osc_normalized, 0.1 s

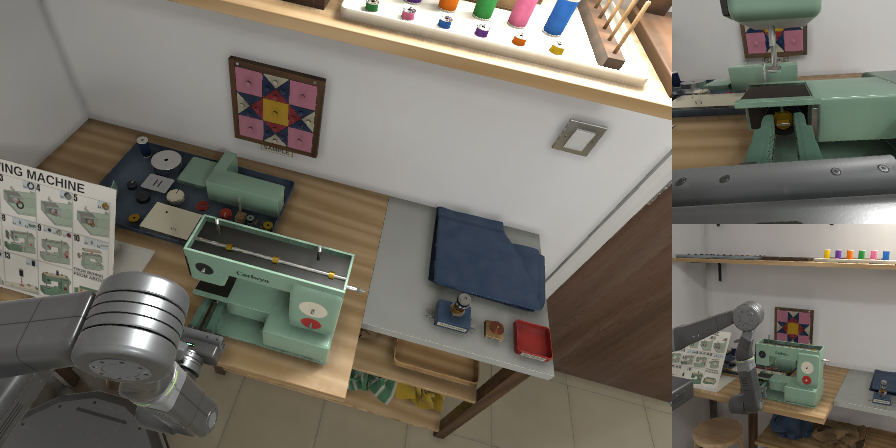R 377 -360 56, 100 0 0, 0 -100 3, 21. Base. Camera -12 -621 892, 64 5 -77, 22 -97 12

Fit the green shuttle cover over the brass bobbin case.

[-0.034, 0.001, 0.006, 0.000, 0.000, 0.000, 0.63, 0.000, 0.000, 0.000]
